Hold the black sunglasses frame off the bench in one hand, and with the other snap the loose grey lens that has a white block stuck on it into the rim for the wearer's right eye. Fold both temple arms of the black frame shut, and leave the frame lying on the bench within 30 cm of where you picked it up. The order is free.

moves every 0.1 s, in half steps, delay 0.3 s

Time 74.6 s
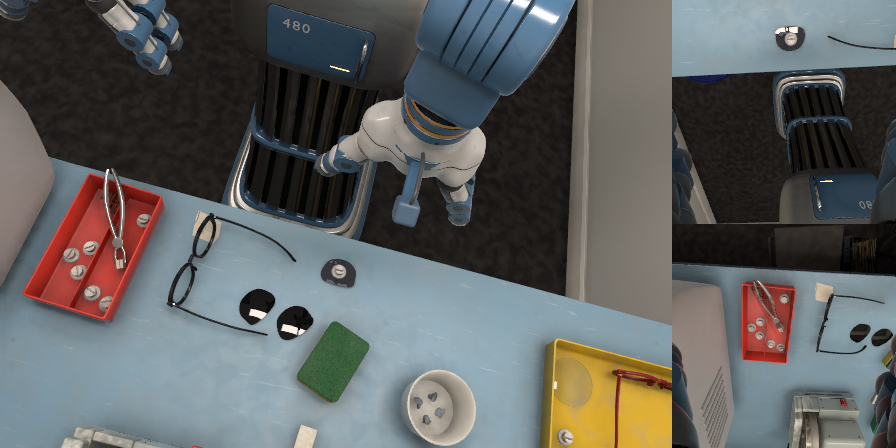C567 R458593335500600500597500477114t500428616i515570617m485570617e459515409 L533606306500600500403500523115t500572616i515429617m485429617e568523369

hold
R502500500t500505500i500494500m500494500 L500498498500500502500
R504502496498500500500t500511500i500488500m500488500 L502494496501498506500
R507504489494502499500t500511500 L501490490501498510500
R510508485490502499500t500510499i500490499m500490499 L500486484502496518500
R512512481488504497500t500510499i500490499m500490499 L501480476503494524500
R515514474486504498500t500511500i500489500m500489500 L501474470503494530500
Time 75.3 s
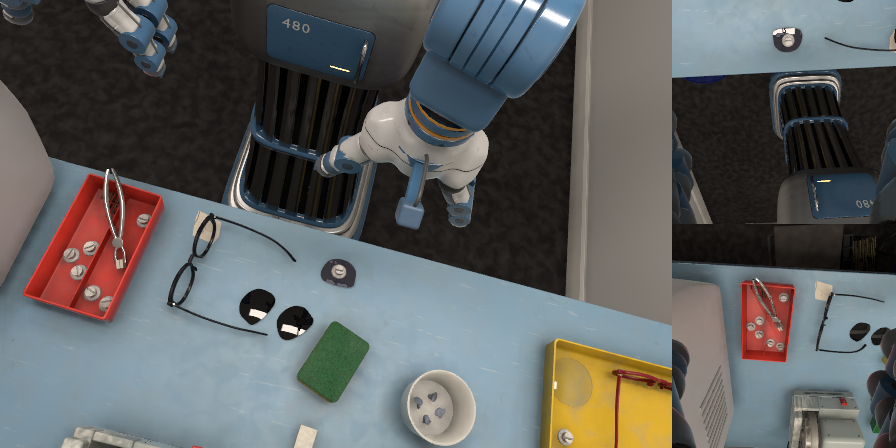C567 R458593334500600499597500476105t500435617i515563618m485563618e459515408 L533606305497600500403497523115t500572616i515429617m485429617e568523369

R519516470484504498500t500511500i500488500m500488500 L502472466504492534500
R520518467482504498500t500512500i500488500m500488500 L502472464502492536500
R518518468481506496500t500511500i500488500m500488500 L502472464502492536500
R518516468481506496500t500512500i500488500m500488500 L500470466504492538500
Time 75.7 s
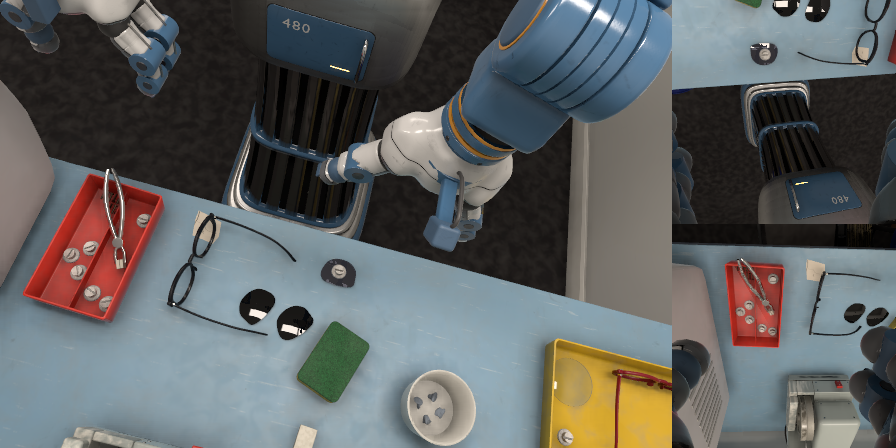C567 R461596329501599489596496474082t500447616i515551617m485551617e459515408 L533601299478598502404478518115t500572616i515429617m485429617e573525367

R518518468482504498500t500512500i500488500m500488500 L500470466504492538500
R518518468482504498500t500512500i500488500m500488500 L502472464504490536500
R518516468481506496500t500513500i500487500m500487500 L502472464504490536500
R518516468481506496500t500513500i500488500m500488500 L500472464504492536500
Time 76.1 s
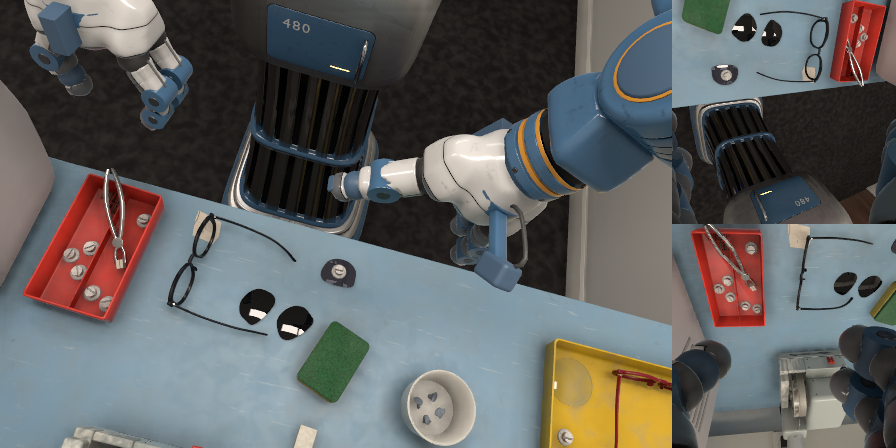C567 R465600321503597476595490471057t500459616i515539618m485539618e460516406 L533595291452588503413452512115t500572616i515429617m485429617e580530363

R518518468482504498500t500504499i500497499m500497499 L500472466502492536500
R518518468482504498500t500509496i500492497m500492497 L500474466502492536500
R517516474484504498500t500502499i500498499m500498499 L501476470504494532500
R514512478488504497500t500506498i500495499m500495499 L501478474503494526500
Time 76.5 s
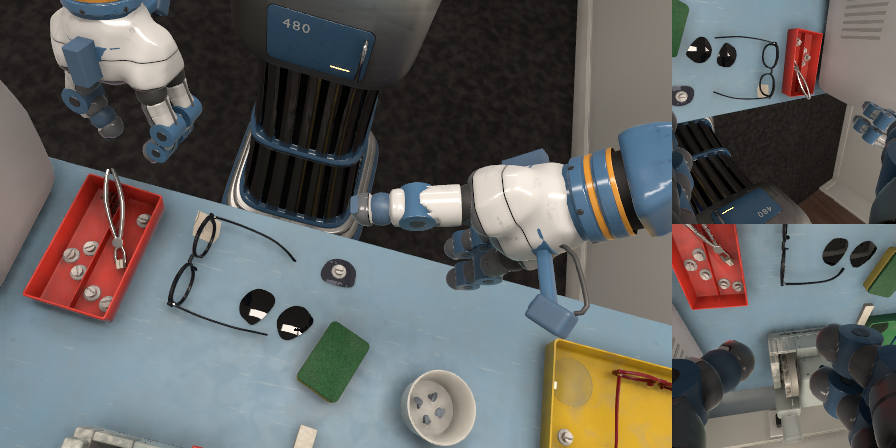C567 R469604314504593463594484469030t500473616i515526618m485526618e461517403 L534589283431572501428431504115t500572616i515429617m485429617e586537358

R508508485490502499500t500509497i500493498m500493498 L500484482502494520500
R505504489494502499500t500500501i500500501m500500501 L501490490501496512500
Rt500499500i500500501m500500501 L500494496501498506500
R502500500498500500500t500502499i500497499m500497499
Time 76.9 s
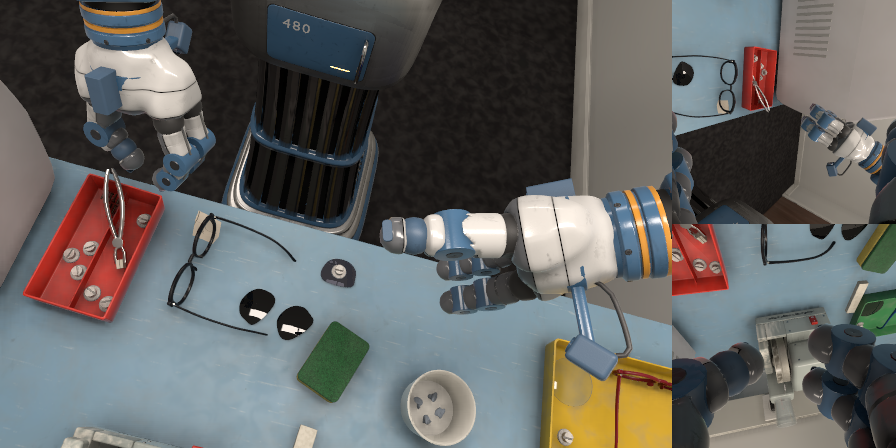C567 R472608308504588453593479469021t500478614i515522616m485522616e464519400 L534584277417555499445417500115t500572616i515429617m485429617e589545354

Rt500499501i500501500m500501500
Rt500502500i500498499m500498499
R500498500t500503499i500498499m500498499
Rt500502499
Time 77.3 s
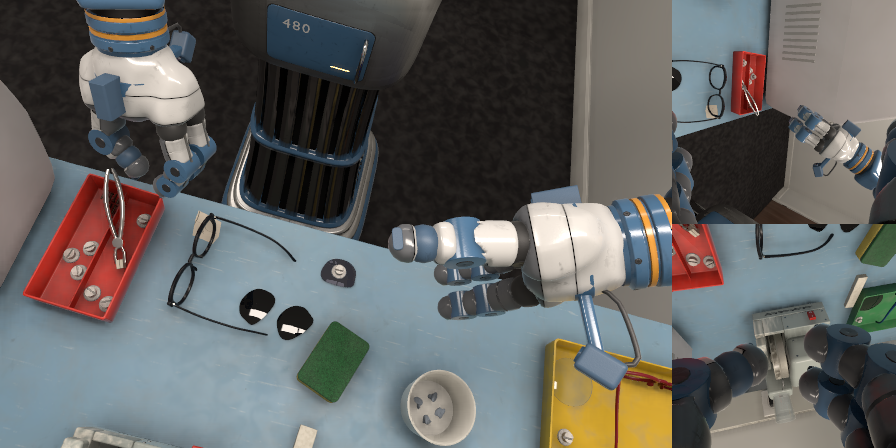C567 R473608307504587451592478469017t500480614i515520616m485520616e465519399 L534583276414552498448414498115t500572616i515429617m485429617e590547353

Rt500496502i500502502m500502502
R500506502i500503502m500503502e500506500 L500506500e504510500
R500516502e500516500 L500516502e504520500
R500528502t500498501e500528500 L502528502e500530500
R500536500e500538500 L500534500e498538500
R500544500e500542498 L498544500e500544500
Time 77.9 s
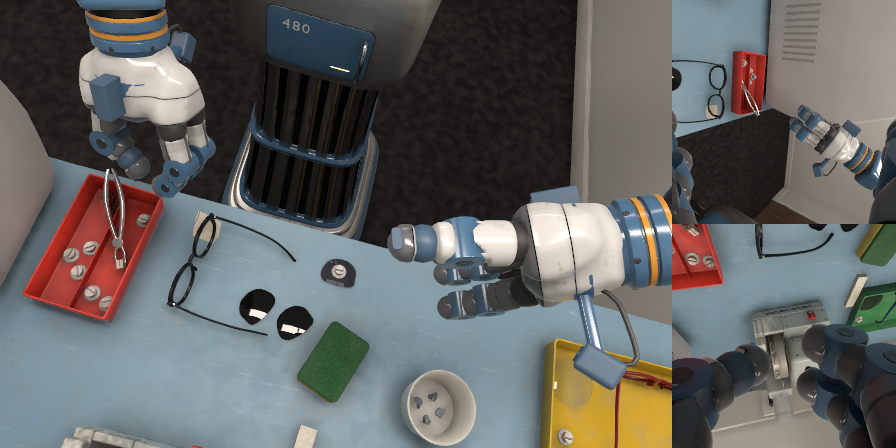C567 R473609307504587451592478469017t500479615i515520617m485520617e465519399 L534583276414552498448414499115t500572616i515429617m485429617e590547353

R500552500e502544496 L498554502e502544498
R500548502e502542496 L500548502e500542500
R500542502e500540500 L502540500e500542500
R500538502e500540500 L500538500e500542500
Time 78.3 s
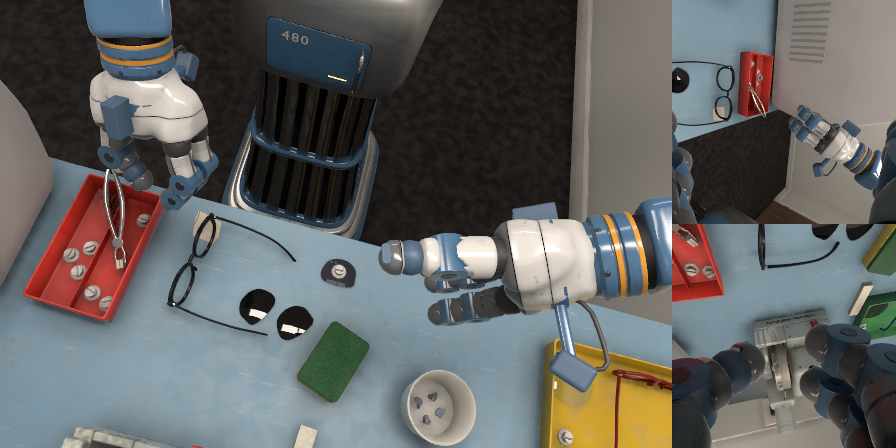C567 R473617307504587451592478469021t500477616i515521617m485521617e465527398 L534592276414552498448414498115t500572616i515429617m485429617e590555353

R500540502e500540500 L500540502e500542500
R500538500e500540500 L500538502e500540500
R500540500e500540500 L500538500e500540500
R500538502e500540500 L500536500e498540500
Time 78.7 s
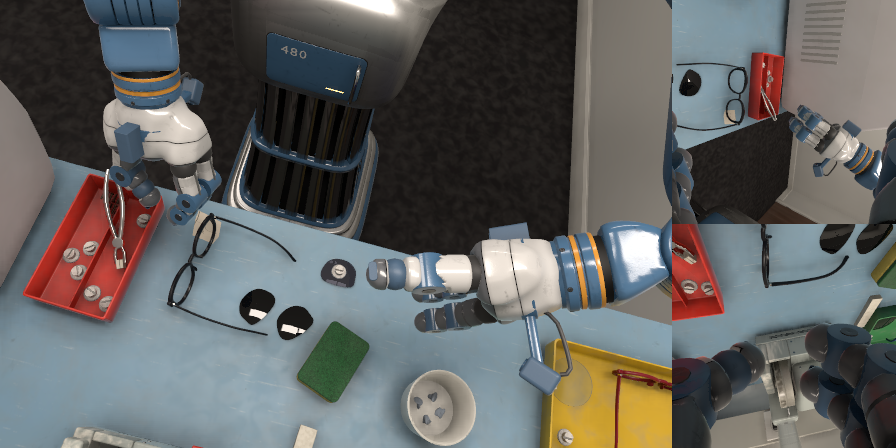C567 R473627307504587451592478469021t500477616i515521617m485521617e465536398 L534602276414552498448414498115t500572616i515429617m485429617e590564353

R500540502e500540500 L500538502e500540500
R500540500e500540500 L500540502e500540500
R500540500e500540500 L500540500e500542500
R500538502e500540502 L500540500e500542500
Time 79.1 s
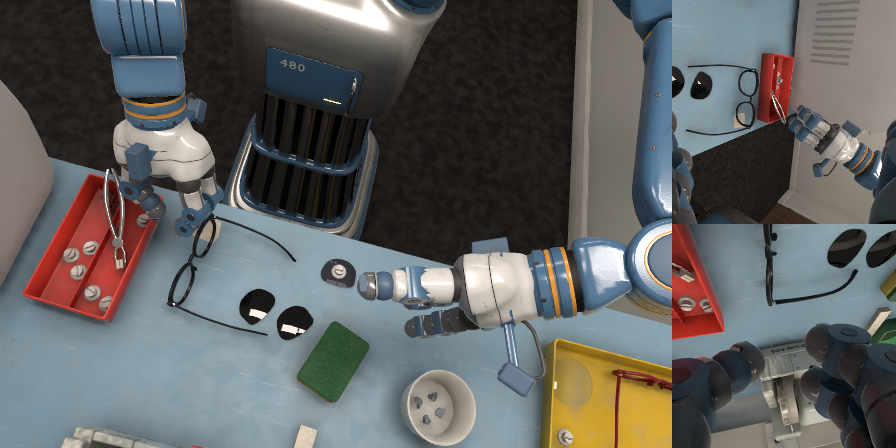C567 R473636307504587451592478469021t500477616i515521617m485521617e465545398 L534611276414552498448414498115t500572616i515429617m485429617e590573353

R500540502e500540502 L500540502e500542500
R500540502e498542500 L500540502e500540500
R500540500e498540500 L500538502e500540500
R500538500e500540500 L500538500e500540500
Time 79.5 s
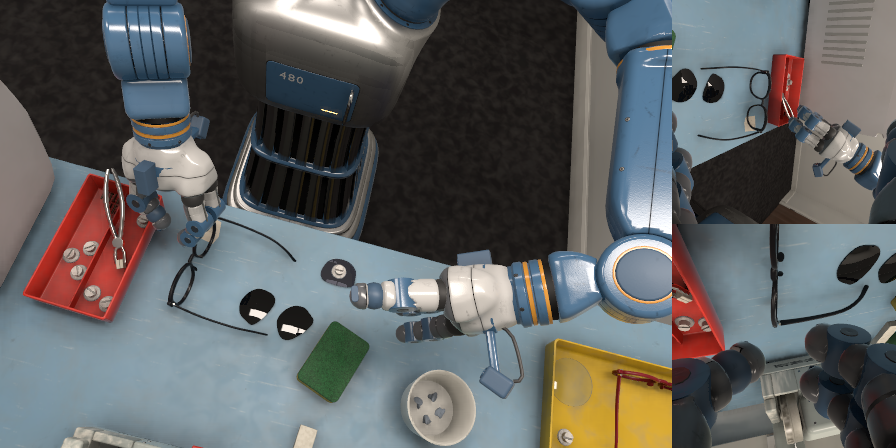C567 R473645307504587451592478469021t500477616i515521617m485521617e465554398 L534620276414552498448414498115t500572616i515429617m485429617e590582353

R500536500e500540502 L500536500e498540500
R500528502e499538506 L500530502e498538500
R500518502e499528506 L500518502e498528502
L500506502
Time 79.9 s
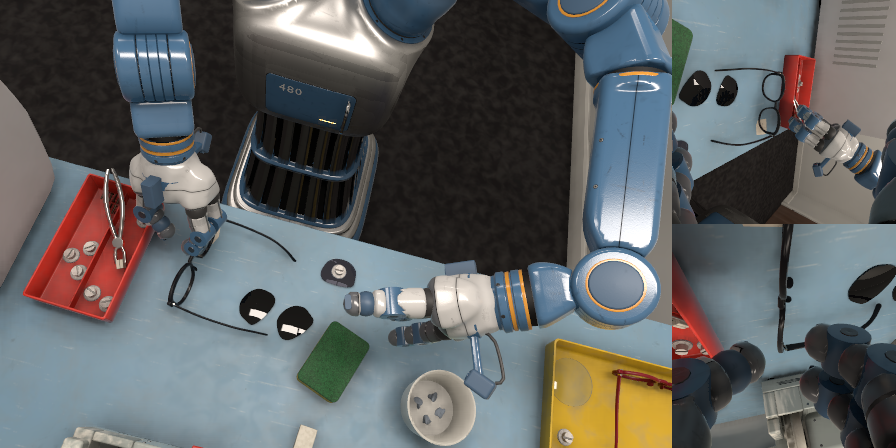C567 R473654307504587451592478469021t500477616i515521617m485521617e465563398 L534628276414552498448414498115t500572616i515429617m485429617e590591353

R502500500
hold
hold
L500502500
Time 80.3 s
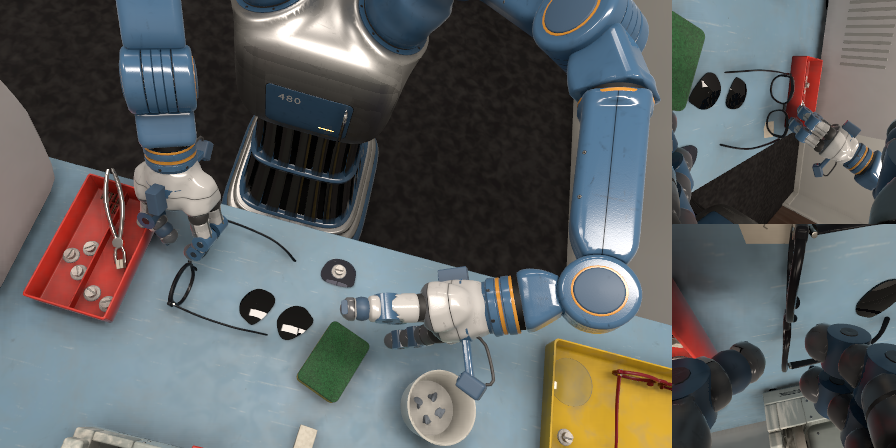C567 R473658307504587451592478469021t500477616i515521617m485521617e465569399 L534633276414552498448414498115t500572616i515429617m485429617e590597353

hold
hold
hold
hold
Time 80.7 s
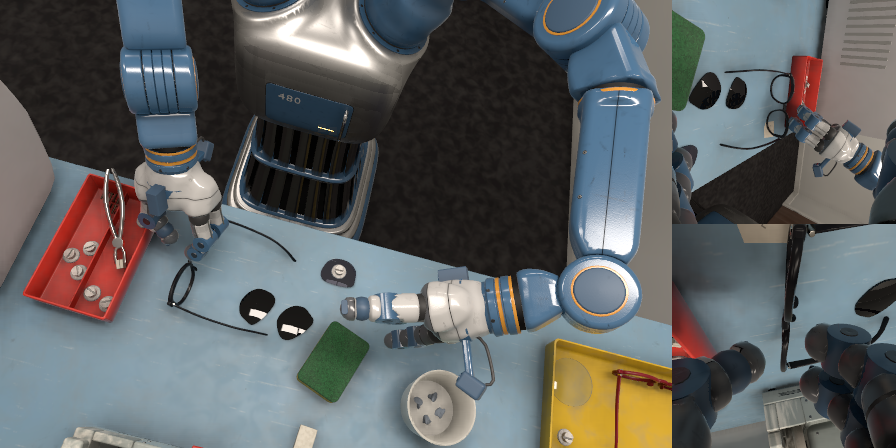C567 R473658307504587451592478469021t500477616i515521617m485521617e465569399 L534633276414552498448414498115t500572616i515429617m485429617e590597353

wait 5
R500504496 Lt500499500i500502500m500502500
R499508492t500502500i500498500m500498500 Lt500492500i500508500m500508500
R501516488t500502499i500498499m500498499 Lt500488500i500512500m500512500
R502522484t500502500i500498500m500498500 Lt500489500i500511500m500511500
R502524484t500502499i500499499m500499499 Lt500490499i500510499m500510499
R502522486t500501500i500499500m500499500 Lt500489499i500511499m500511499
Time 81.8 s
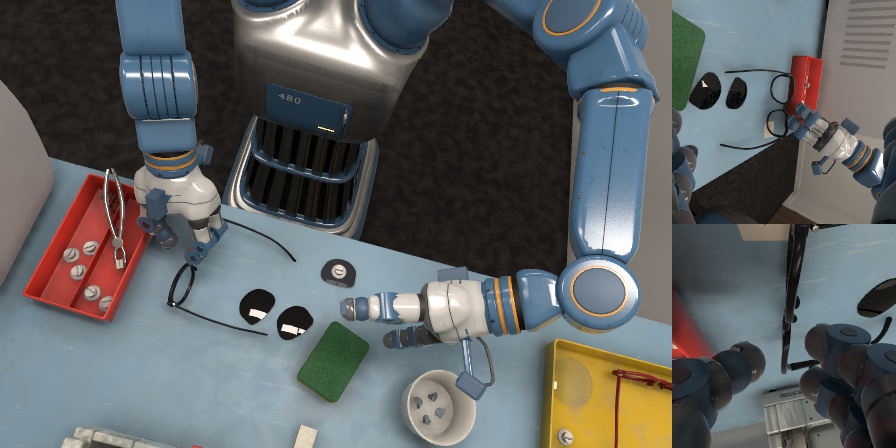C567 R473659306504587451592478469020t500478616i515521617m485521617e465570398 L534633276414552498448414498111t500568616i515434618m485434618e590597353

R501518490 Lt500489500i500511500m500511500
R499512494t500503499i500497499m500497499 Lt500488498i500512498m500512498
R500504498 Lt500488495i500512495m500512495
Rt500499501i500500501m500500501 Lt500488493i500512493m500512493
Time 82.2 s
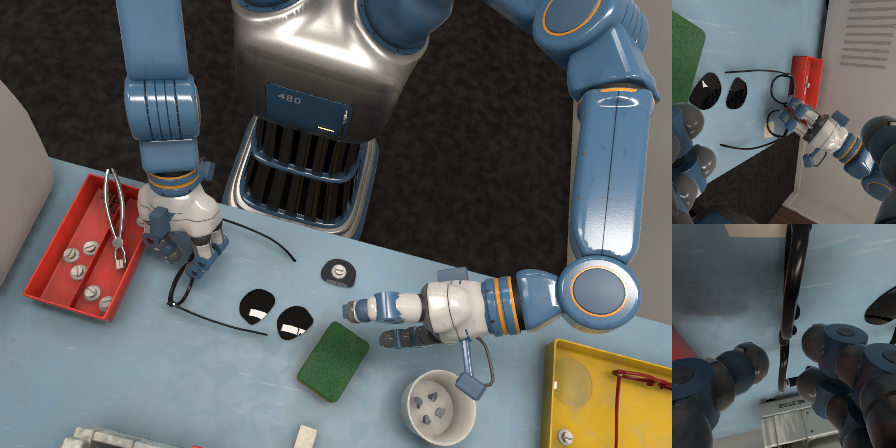C567 R473665302504587451592478469016t500480615i515519617m485519617e466573393 L534633276414552498448414498085t500555616i515447617m485447617e590597353

Rt500500501i500499501m500499501 Lt500488493i500512493m500512493
Rt500503501i500497501m500497501 Lt500488496i500512496m500512496
Ri500495500m500495500 Lt500488498i500512498m500512498
Rt500505500i500494501m500494501 Lt500489499i500511499m500511499
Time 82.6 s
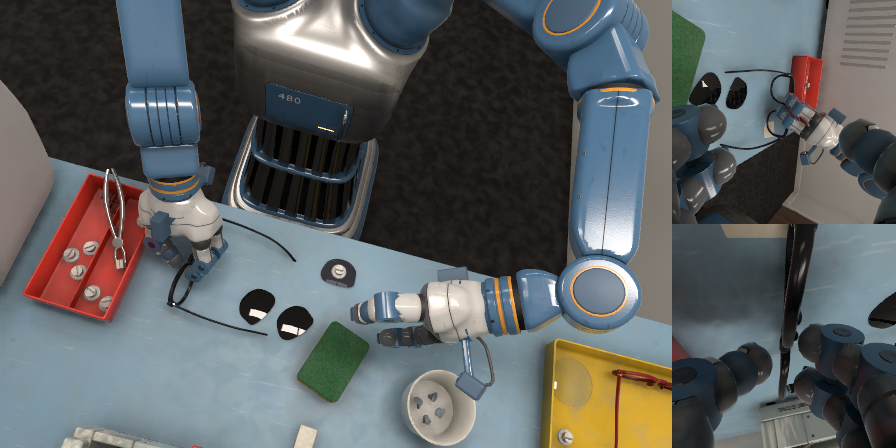C567 R473666302504587451592478469014t500481615i515518617m485518617e466574392 L534633276414552498448414498057t500541611i515461612m485461612e590597353

Rt500505500i500493503m500493503 Lt500494499i500506499m500506499
Rt500505500i500493502m500493502 Lt500494500i500505500m500505500
Rt500505500i500493499m500493499 Lt500498499i500501500m500501500
Rt500505500i500493497m500493497 Lt500496498i500503499m500503499
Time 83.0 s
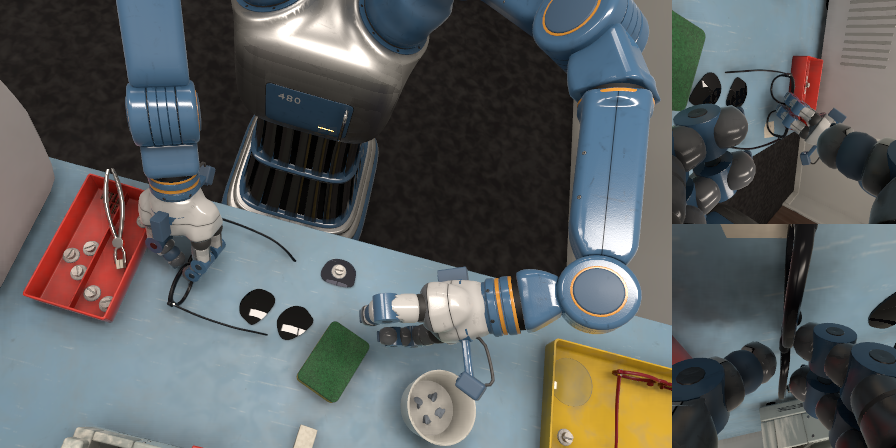C567 R473666302504587451592478469007t500485616i515514618m485514618e466574392 L534633276414552498448414498033t500528608i515473610m485473609e590597353

Rt500503498i500496498m500496498 Lt500499500i500501500m500501500
Rt500507494i500493496m500493496 Lt500497499i500503499m500503499
Rt500512490i500488493m500488493 Lt500500501i500501500m500501500
Ri500487493m500487493 Lt500499500
Lt500501501
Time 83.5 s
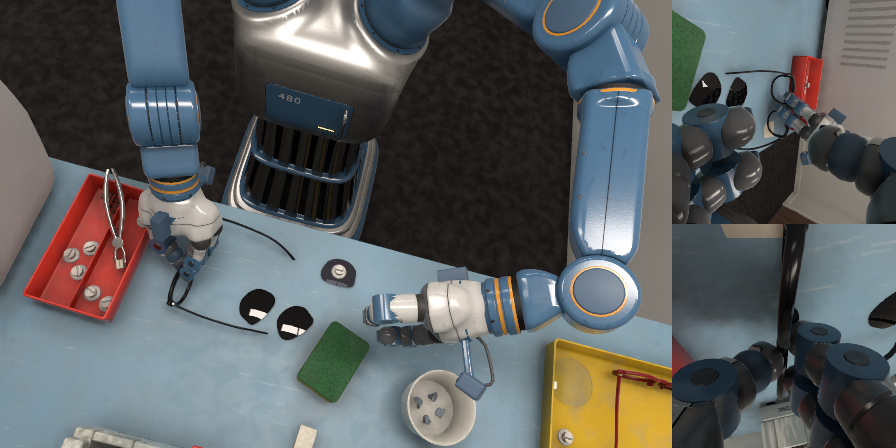C567 R473666302504587451592478469000t500488617i515510620m485510620e466574392 L534633276414552498448414498025t500524607i515476609m485476609e590597353

hold
R500496500 L500502502
R500490500 L500504502
R500478502 L500508500
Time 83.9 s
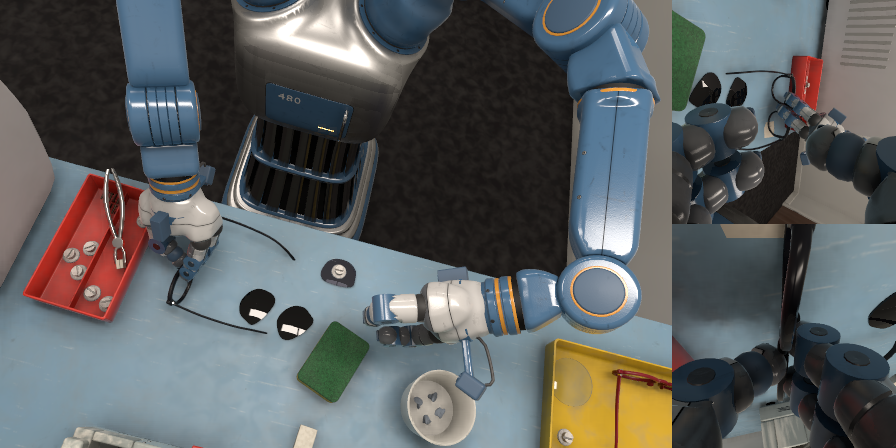C567 R473666302504587451592478469000t500490615i515509620m485509620e466574392 L534633276414552498448414498024t500524608i515477609m485477609e590597353

R500470502498500498500 L500514500
R502460500498496498500 L502520500
R504454498500492498500 L502524500498500502500
R509450495500486496500 L500526500
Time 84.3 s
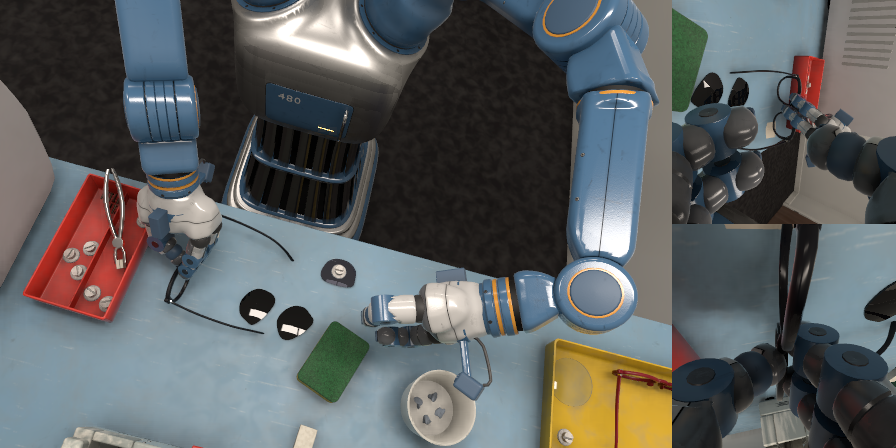C567 R473663302504587450592478469000t500490614i515509620m485509620e465573393 L534635276414552498448414498024t500524608i515477609m485477609e590597353

R511450493499482494500 L500526502
R513448492499478492500 L500526500
R515448490497474492500 L500526500
R517450490497472492500 L500526500
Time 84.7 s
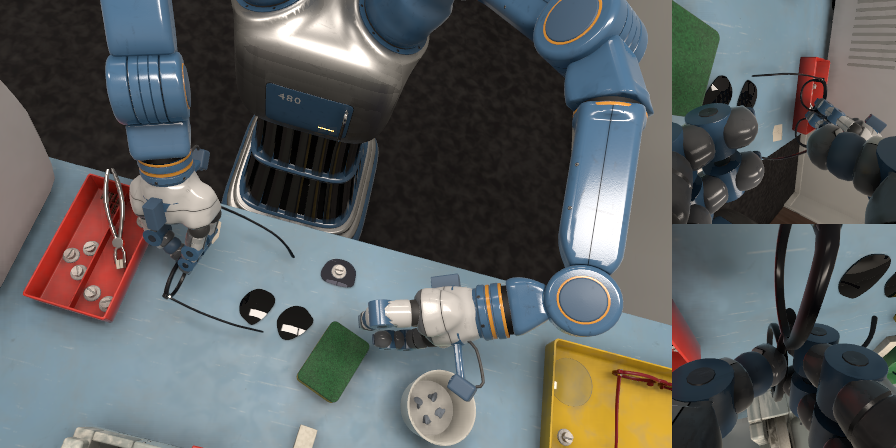C567 R475653301510586450594475476000t500490614i515509620m485509620e462571397 L534640276414551498449414499024t500524608i515477609m485477609e591599353

R517452490497472492500 L500524500
R513458490497476492500 L500520500
R509468493499480494500 L500516500
R508478497500486496500 L500510502
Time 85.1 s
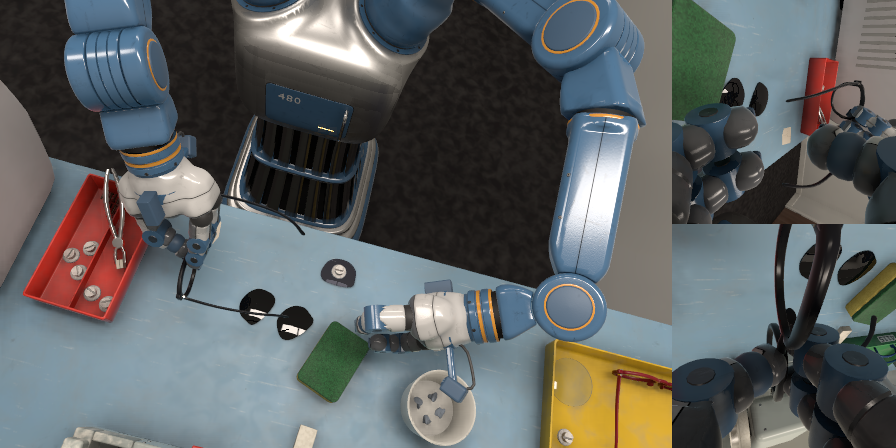C567 R478642299524585452595470495000t500490614i515509620m485509620e455573398 L534646275414551498449414499024t500524608i515477609m485477609e592601352

R506486497500492496500 L500506502
R502492500
L500500500
hold
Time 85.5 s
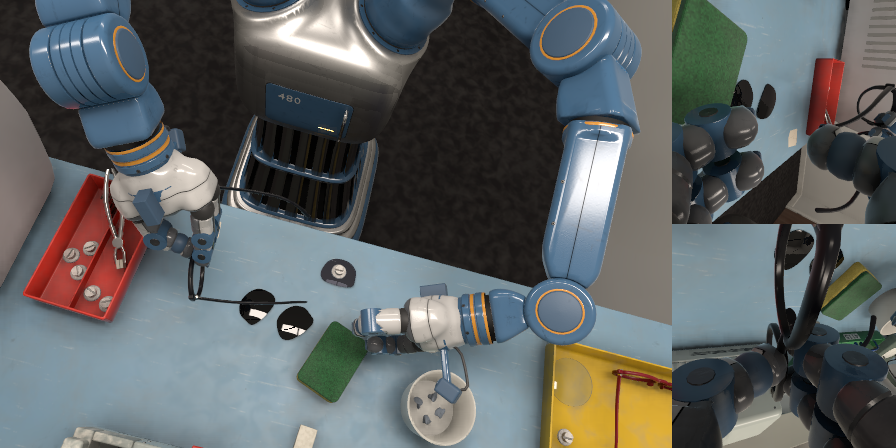C567 R480635297534583455594466508000t500490614i515509620m485509620e452575397 L534649275414551498449414499024t500524608i515477609m485477609e592603351

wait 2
Rt500510494i501487493m499487493
hold
L502498502
hold
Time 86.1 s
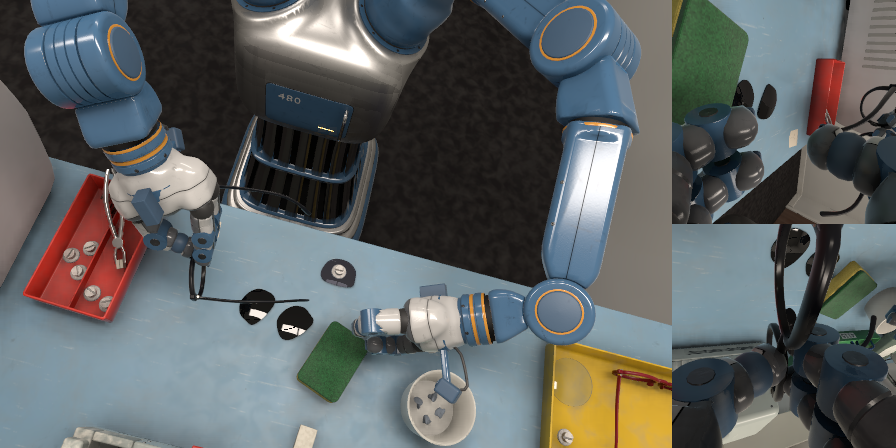C567 R480635297534583456594466508000t500490614i515509620m485509620e452576397 L534649275414551498449414499024t500524608i515477609m485477609e592603351

L500498502
hold
hold
L488500501500502502500
L472500499
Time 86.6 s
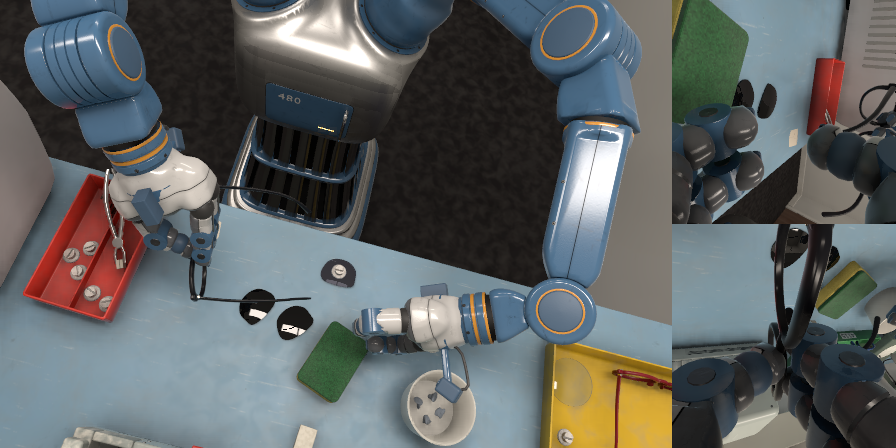C567 R480635297534583456594466508000t500489615i515509620m485509620e452576397 L534649275414551497449414499024t500524608i515477609m485477609e592603351

L448502500500502504500
L430502500499502506500
L420500501
L420496505
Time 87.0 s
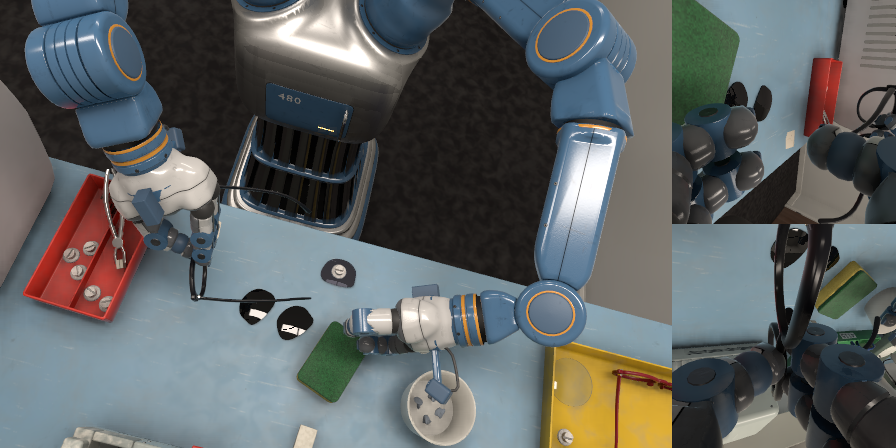C567 R480635297534583456594466508000t500489615i515509620m485509620e452576397 L530649275413550498450413499024t500524608i515477609m485477609e591603350

L431494514500500502500
L448492524
L470494536
L485498548
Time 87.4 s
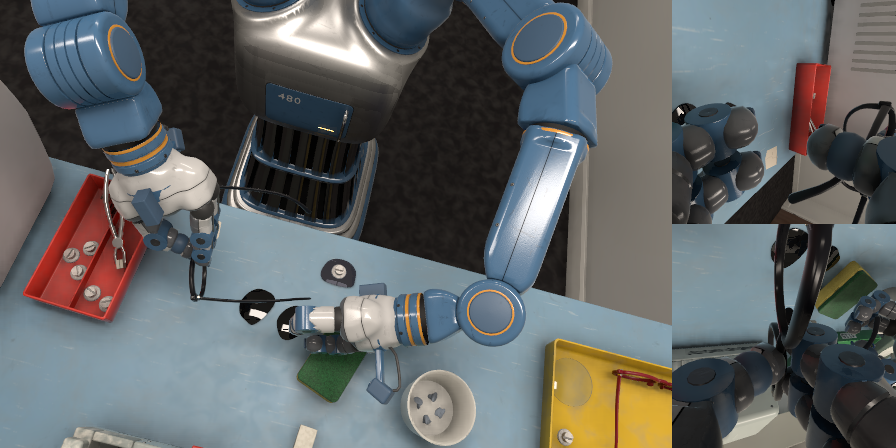C567 R480635297534583456594466508000t500489615i515509620m485509620e452576397 L513649276412548499452412500024t500524608i515477609m485477609e583604348

L492500555
L490500557
L484498556
L476498553
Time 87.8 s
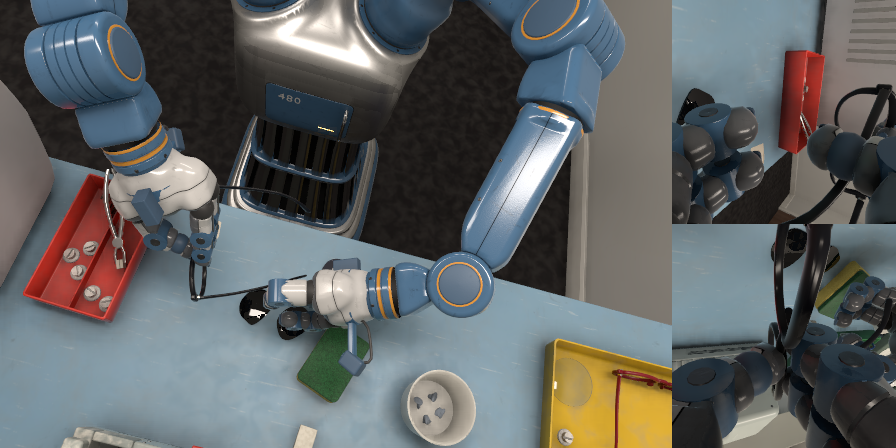C567 R480635297534583456594466508000t500489615i515509620m485509620e452576397 L506649284412547499453412500024t500524608i515477609m485477609e584599351

L471498548
L469498542
L470498534
L475496525
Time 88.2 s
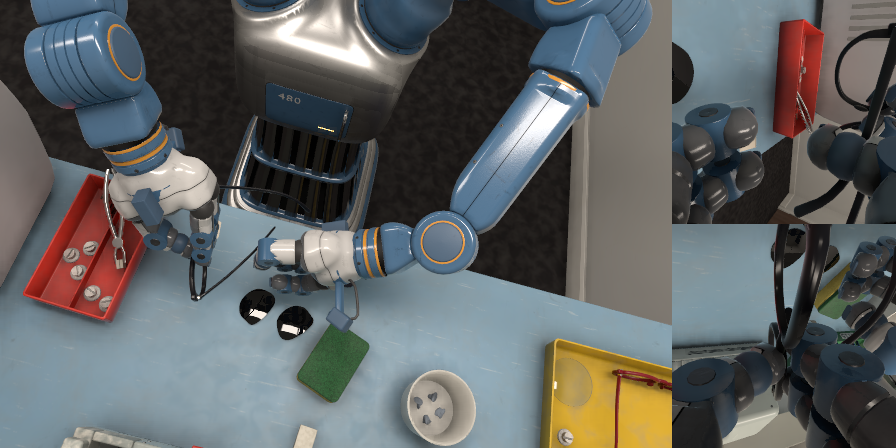C567 R480635297534583456594466508000t500489615i515509620m485509620e452576397 L502649296412547499453412500024t500524608i515477609m485477609e588591356

L482496516
L489498509
L494498505
L500500500
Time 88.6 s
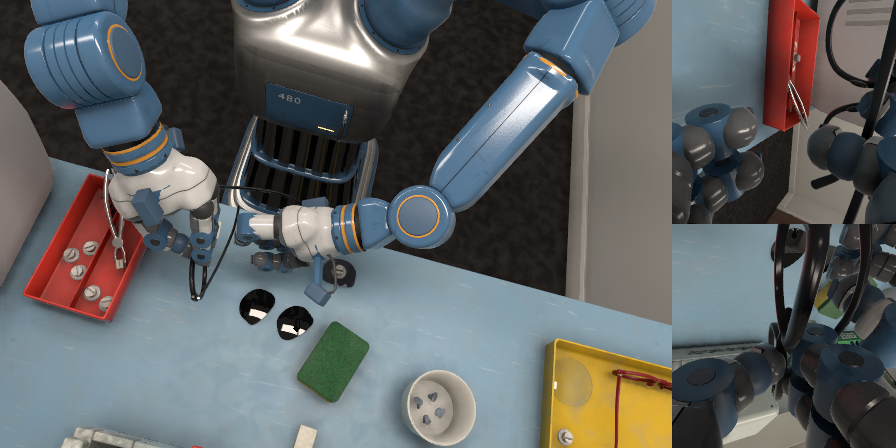C567 R480635297534583456594466508000t500489615i515509620m485509620e452576397 L496648303412547499453412500024t500524608i515477609m485477609e587588358

L514500496
L533502492
L557502491
L576504495
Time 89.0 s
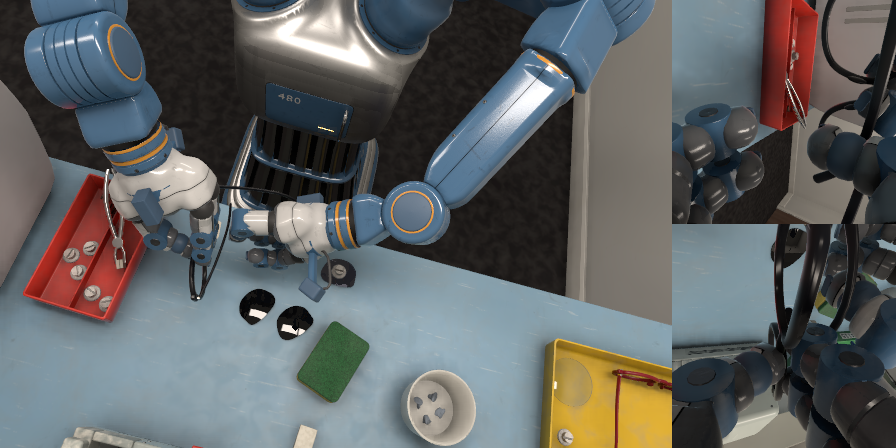C567 R480635297534583456594466508000t500489615i515509620m485509620e452576397 L495648303412547499453412500024t500524608i515477609m485477609e587588358

L588506512
L590508532
L582508547
L567506559
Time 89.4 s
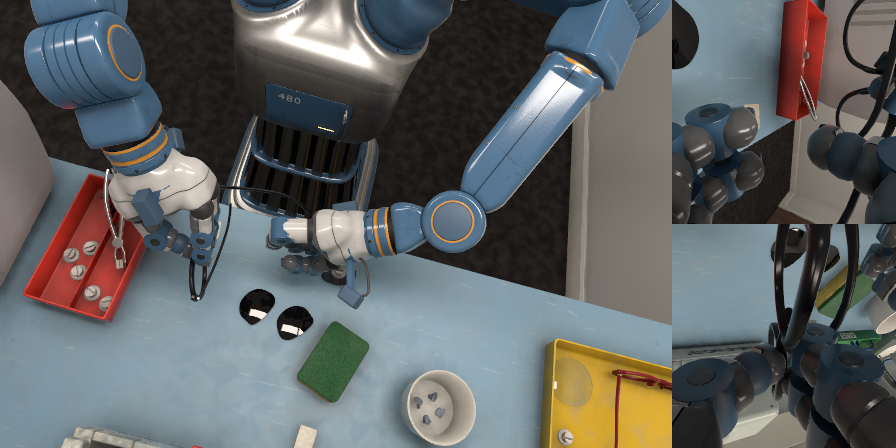C567 R480635297534583456594466508000t500489615i515509620m485509620e452576397 L509649302412547499453412500024t500524608i515477609m485477609e592588360

L534504569
L500500572e518474538
R500500502498500500500 L464496556e502484520
L441492533e488492499
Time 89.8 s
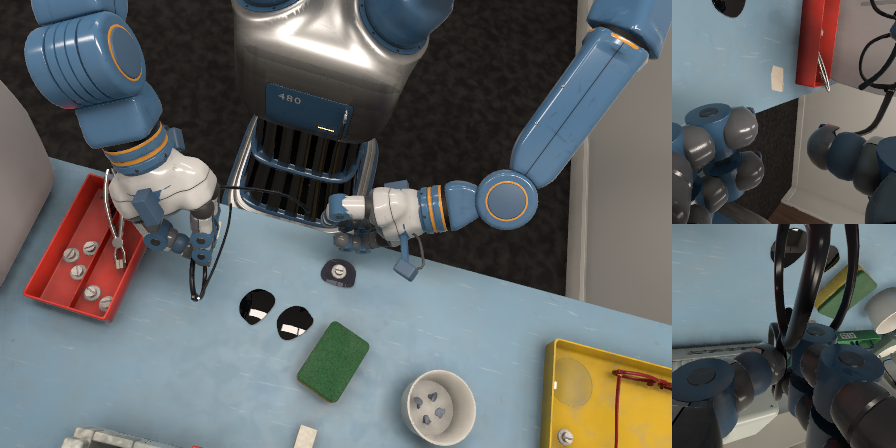C567 R480635297534583456594466508000t500489615i515509620m485509620e452576397 L525651313412547498453412500024t500524608i515477609m485477609e603583369

L429490510
L431492492
R500500500 L451494473
L473496459
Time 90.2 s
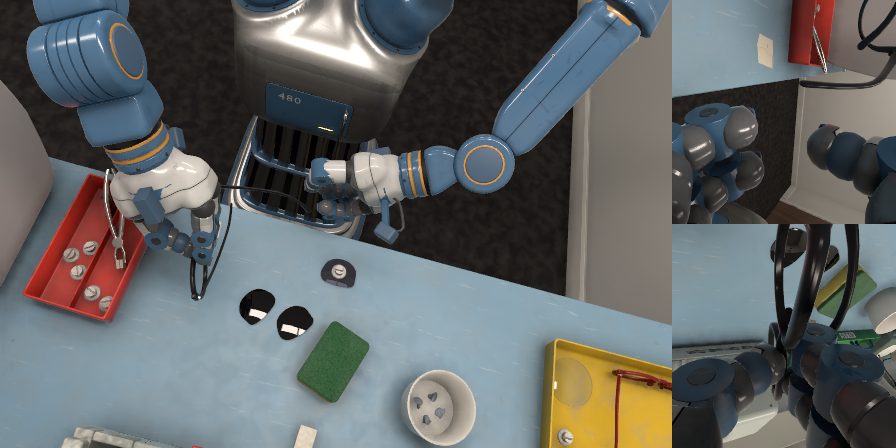C567 R480635297534582455594466509000t500489615i515509620m485509620e452575397 L516650323412547499453412500024t500524608i515477609m485477609e604579373

L488498451
L492500447
L488498445
L482496448
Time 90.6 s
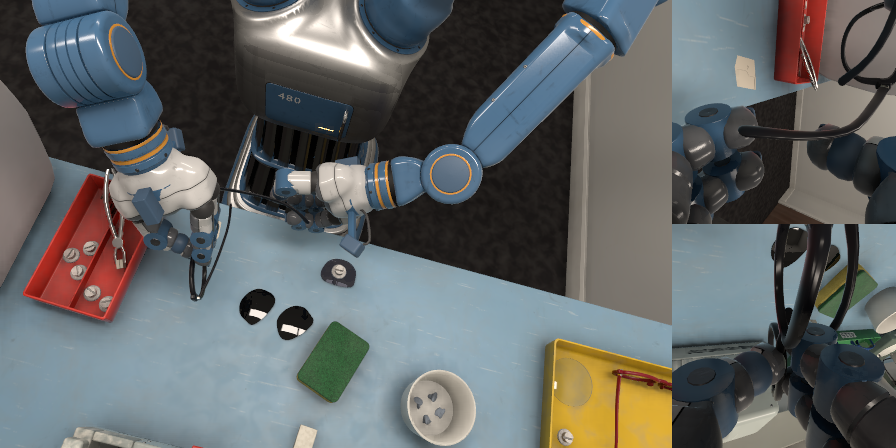C567 R480635297534582455594466509000t500489615i515509620m485509620e452575397 L507649316412547499453412500024t500524608i515477609m485477609e598581367

L476496452
L471496459
L470496469
L475494477
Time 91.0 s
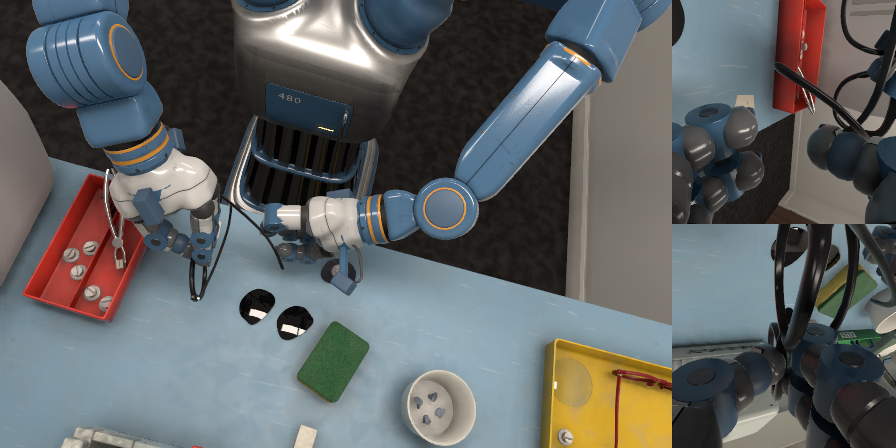C567 R480635297534582455594466509000t500489615i515509620m485509620e452575397 L504649304412547499453412500024t500524608i515477609m485477609e592586361

L484496486
L491498493
L496498496
hold
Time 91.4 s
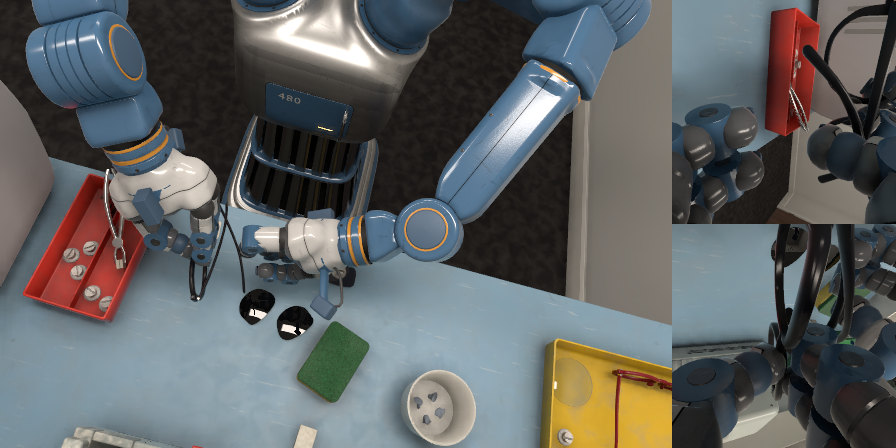C567 R480635297534582455594466509000t500489615i515509620m485509620e452575397 L498648298412547499453412500024t500524608i515477609m485477609e586590357

hold
R500498502 L502496502
L506490501
R500496502 L514482502
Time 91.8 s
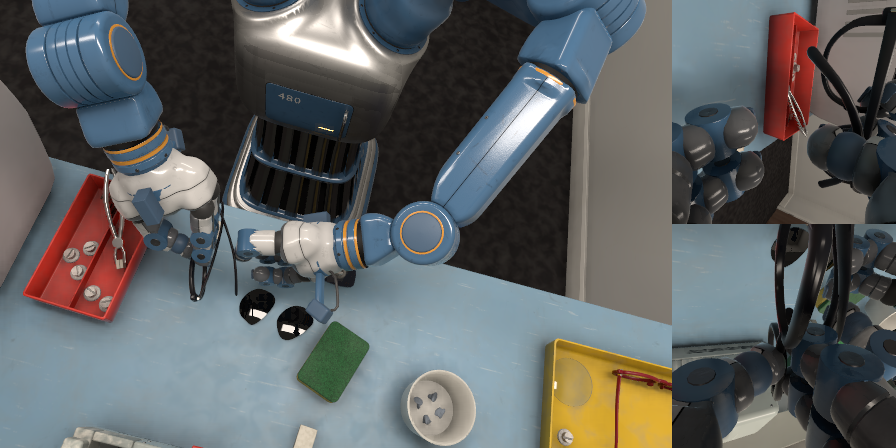C567 R480635297534582455594466509000t500489615i515509620m485509620e452575397 L497648297412547499453412500024t500524608i515477609m485477609e585590356

R498494504502504500500 L520478502
R499494506506512501500 L524472501500502498500
R497496510510522503500 L528470501498502496500
R498498514514534502500 L530476503493504491500
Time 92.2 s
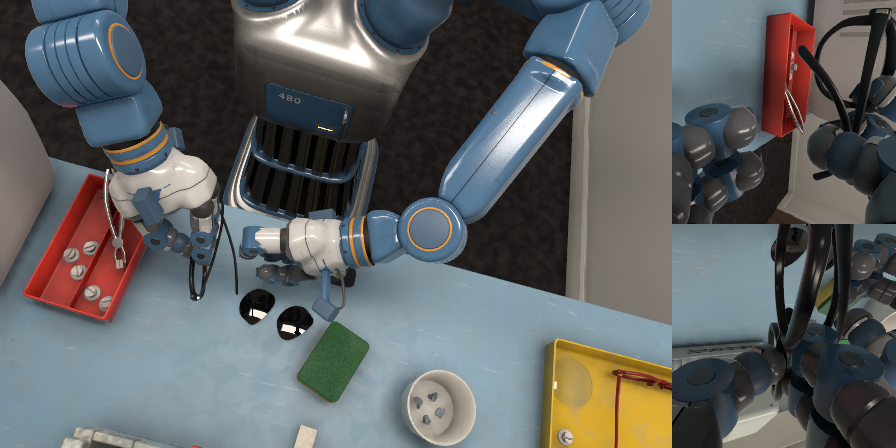C567 R480635297534583455594466508000t500489615i515509620m485509620e452575397 L499645297412547499453412500024t500524608i515477609m485477609e586589357

R500500516519546504500 L531484505490508485500
R500502516523556505500 L527494505485512478500t500498499i500501500m500501500
R500502518527562507500 L525504503481516472500t500499500
R498502520529566507500 L525512505478518468500t500498499
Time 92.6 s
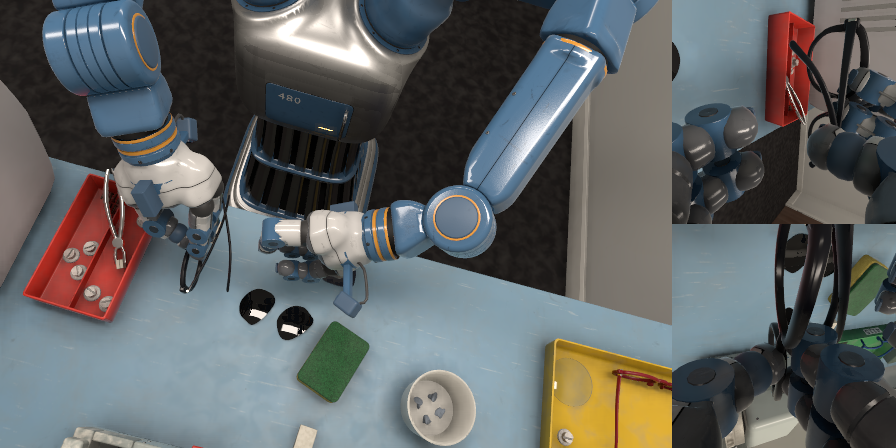C567 R480634300524587457593467486000t500489615i515509620m485509620e456572398 L505640297414551499449414504024t500524608i515477609m485477609e587585360

R498502518529568507500 L525516505478518466500t500499500i500501500m500501500
R498502518527568507500 L523518507476518465500
R500504518527566507500 L523516505476518465500
R500504520529566505500 L523516505476518465500t500499500
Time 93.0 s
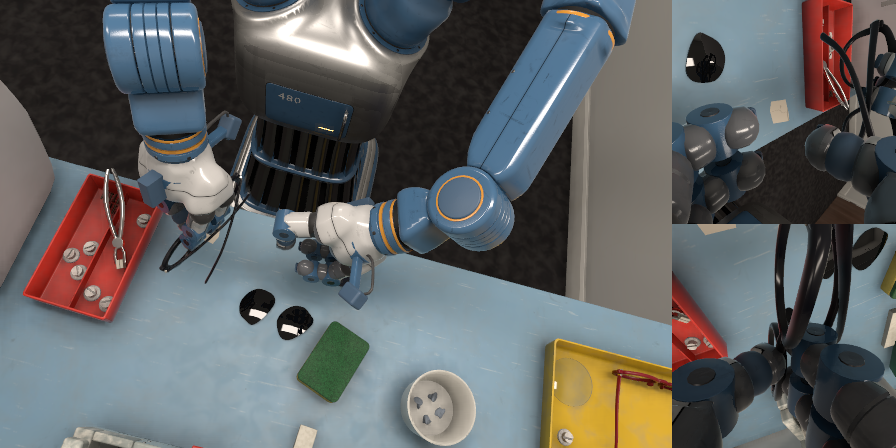C567 R479635304502595469577479439000t500489615i515509620m485509620e467570397 L511641298427568500433429523022t500523608i515478609m485478609e584580363

R500506518529566505500 L523516505476518465500i500501500m500501500
R500506514524566501500 L523516507478518464500
R501506512522566496500 L523518507478518464500
R503508510517566490500 L523518505476518467500t500499500
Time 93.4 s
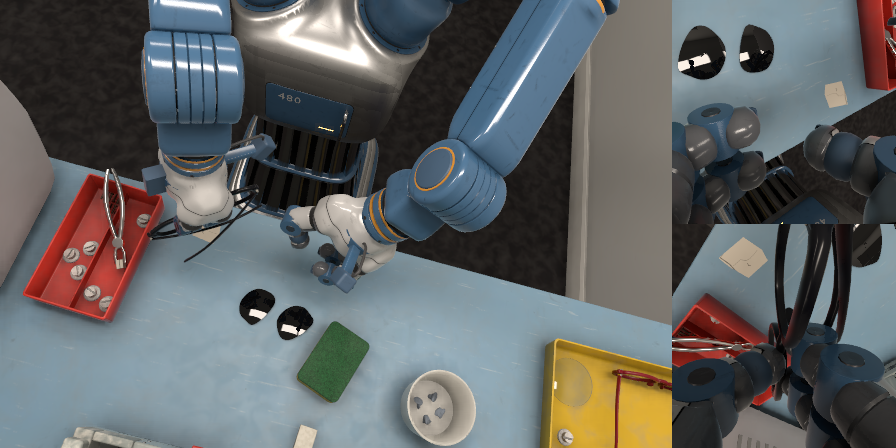C567 R479636308488599493537498407000t500489615i515509620m485509620e477574389 L516645299447585495423454544021t500522608i515478609m485478609e580576367

R506508503510566485500 L521518508476520467500i500501500m500501500
R510508499504566479500 L521518508478518464500
R512510497497566474500 L521518508478516466500t500498498i500502499m500502499
R512510497495566472500 L519520506481516472500t500500501i500501500m500501500
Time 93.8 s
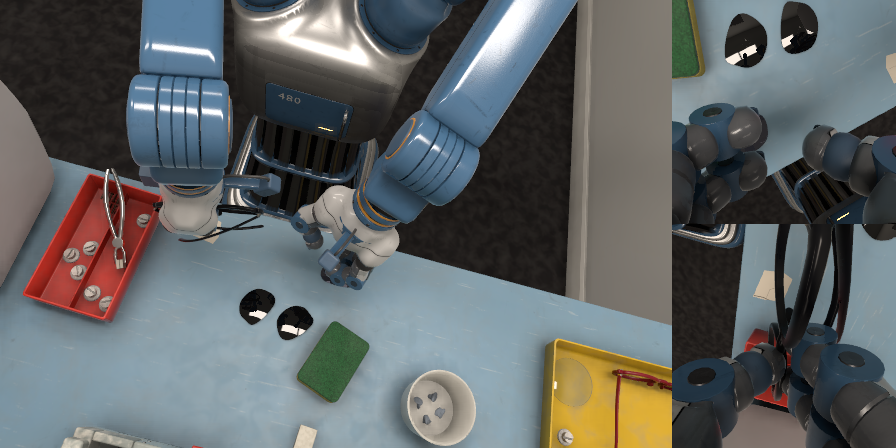C567 R480637310495599513489512401000t500489615i515509620m485509620e481582381 L521649301469594485422484560020t500521608i515479609m485479609e575571371

R514510496495566472500 L517522506483512478500t500501501i500499501m500499501e487494508
R515510494495566472500 L513528505488508483500t500499500i500500501m500500501
R513508494495566474500 L506530503493506489500t500501500
R513508494495564474500 L502532502
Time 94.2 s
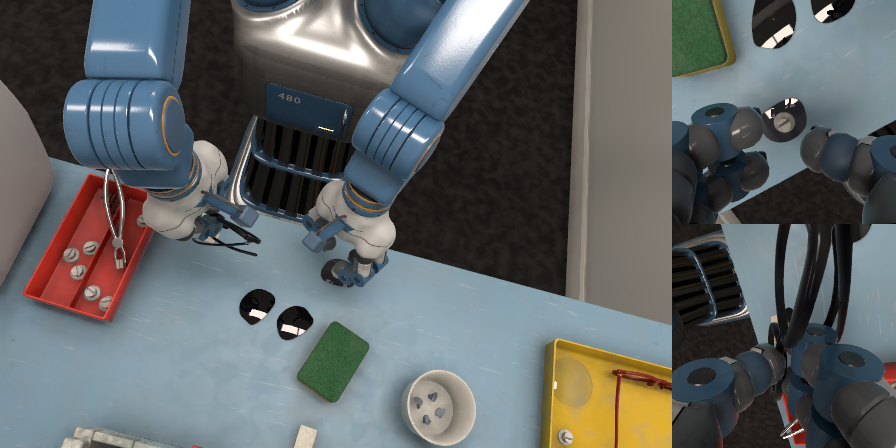C567 R482639309519598508445517418000t500489615i515509620m485509620e476582381 L525654302488595473430511570018t500520607i515480609m485480609e570568375

R512508497495562474500 L502534502t500501500
R510508497496554478500 L500530500
R508506497496542482500 L500522500
R508504499497530488500 L500516502
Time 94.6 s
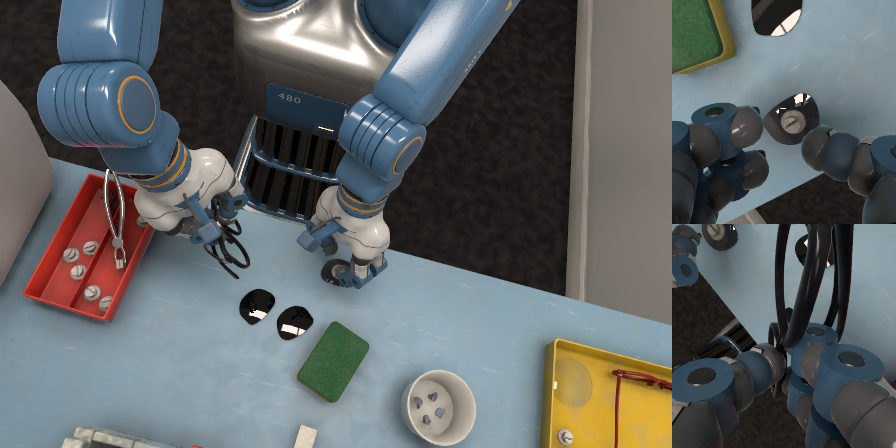C567 R485642307538592490417529452000t500489615i515509620m485509620e471577387 L527661302494595469433519572019t500521608i515480609m485480609e567568374

R504502500499518492500 L500510502
R502498500500508496500 L500504500
hold
hold
